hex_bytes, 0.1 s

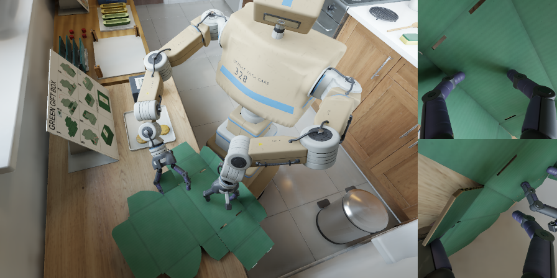R -63 812 328, 41 60 -68, 86 -50 7, 88, tips 0 -54 145, 0 50 147. L 100 840 310, -7 100 -2, -99 -8 -9, 70, tips 0 41 146, 0 -46 147. Base. Camera 1608, 6 82 57, 100 -7 0

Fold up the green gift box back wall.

81581D7DE7D57B57696618008008008008008007FA8108098417E87F87438008008008008087F4800800800
